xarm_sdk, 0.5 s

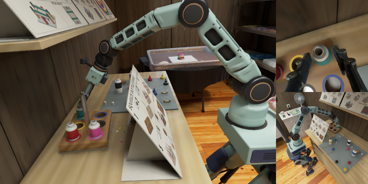R 725 -129 976, 56 -3 -83, -4 -100 0, 53. Base. Camera 432 651 1342, 4 -92 -40, -100 -1 -7
arm.set_servo_cartesian([724.7, -128.8, 975.5, 179.8, -34.0, -2.5])
arm.set_gripper_position(327)
base.move(0.0, 0.0, 0.0)

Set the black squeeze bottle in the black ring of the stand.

arm.set_servo_cartesian([683.9, -230.5, 999.9, 180.6, -29.5, -11.1])
arm.set_gripper_position(370)
base.move(-0.1, 0.1, 0.0)
